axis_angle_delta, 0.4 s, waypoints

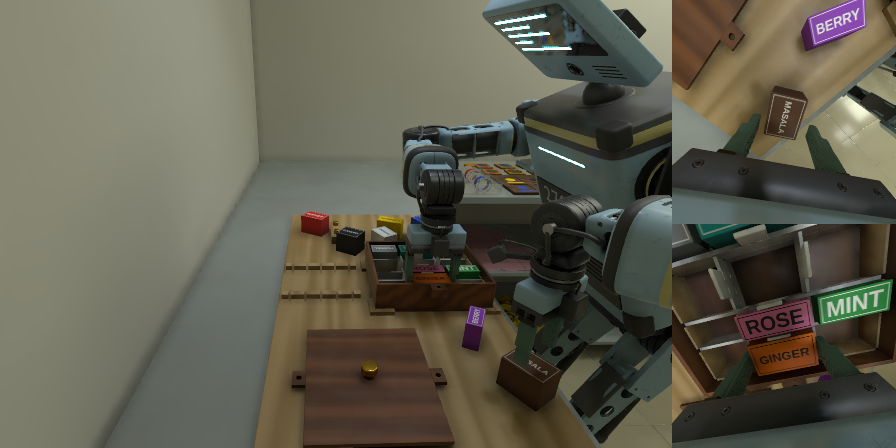R 419 65 67, 0 1 -100, -100 1 0, 83. L 324 321 97, 0 0 -100, -85 -52 0, 64. Base. Camera 663 809 511, -5 -92 -39, -100 5 2

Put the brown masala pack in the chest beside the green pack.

right position: 0.0 0.0 0.3; rotation: 0.18 -0.98 0.10 0.1; gripper: 9.5
left position: 0.0 -0.1 -0.2
base: 0.0 0.0 0.0
